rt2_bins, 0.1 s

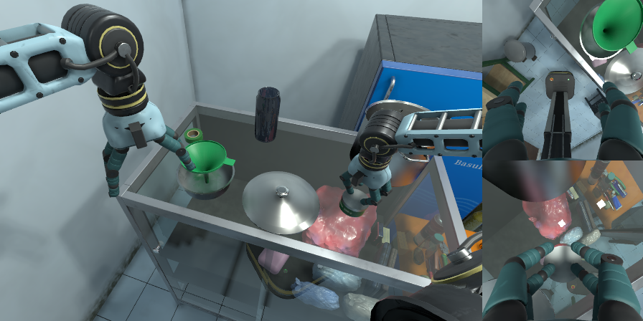R 347 -495 57, 4 -24 -97, -99 -15 0, 24, tips 19 -20 131, 19 20 131, -19 20 130, -19 -20 131. L 471 -34 242, 0 0 -100, 0 -100 0, 112, tips 19 66 131, 19 -66 131, -19 -66 131, -19 66 131. Camera 123 -37 576, 63 -32 -71, -45 -89 0

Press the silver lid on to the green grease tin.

0 129 128 132 128 128 128 201 128 128 128 128 128 128 128 128 128 128 128 128 128 128 128 128 128 128 0 128 128 128 128 128 128 128 128 128 128 128 128
